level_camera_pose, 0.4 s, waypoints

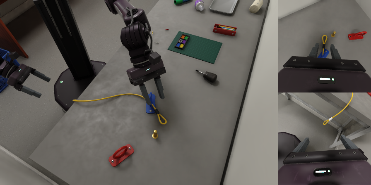R -459 648 493, 76 64 -15, 8 -32 -95, 110. L 28 525 338, 28 80 -53, -89 1 -46, 40. Camera 1419, -4 82 57, 100 5 0
R385662373576564485508468405110 L507631334528580447411501454040

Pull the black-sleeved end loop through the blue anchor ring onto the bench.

L508631333523581446408500462040
